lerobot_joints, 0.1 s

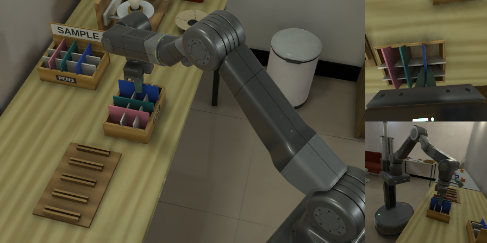R joints 1 65 45 0 70 153, 750 -73 90, 0 0 -100, 45 -89 0, 3. Torso joints 458. Base. Camera -44 632 1119, 44 -50 -75, -75 -66 1
{"j1.pos": 0.7, "j2.pos": 65.0, "j3.pos": 45.0, "j4.pos": 0.0, "j5.pos": 70.0, "j6.pos": 152.6, "grip.pos": 3, "t1.pos": 457.6, "forward.pos": 0.0, "left.pos": 0.0, "turn_left.pos": 0.0}

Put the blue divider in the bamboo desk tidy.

{"j1.pos": 0.6, "j2.pos": 66.5, "j3.pos": 45.3, "j4.pos": 0.1, "j5.pos": 68.2, "j6.pos": 152.6, "grip.pos": 0, "t1.pos": 457.5, "forward.pos": -0.2, "left.pos": -0.1, "turn_left.pos": 0.0}
